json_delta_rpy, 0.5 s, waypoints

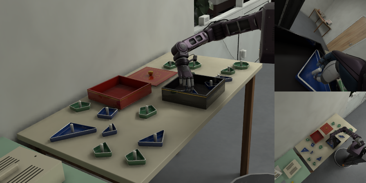R 422 59 55, -1 12 -99, -56 82 11, 21, tips 12 23 105, 20 57 105, 5 57 106, -9 35 51, -18 33 45. Base. Camera 28 1419 673, 40 -83 -40, -91 -40 -8

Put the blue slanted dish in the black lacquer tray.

{"arm": {"position": {"x": -1.4, "y": -3.5, "z": 27.1}, "rotation": {"roll": 0.0, "pitch": -0.2, "yaw": 0.0}, "grip": 0.24, "thumb": {"thumb_x": 0.1, "thumb_y": -0.8, "thumb_z": 0.0}, "index": {"index_x": -0.3, "index_y": -0.7, "index_z": 0.5}, "middle": {"middle_x": 0.0, "middle_y": -1.8, "middle_z": 0.0}, "ring": {"ring_x": 0.0, "ring_y": -2.0, "ring_z": 3.0}, "little": {"little_x": 0.4, "little_y": 0.0, "little_z": 3.8}}, "base": {"forward": 0.0, "left": -0.1, "turn_left": 0.0}}
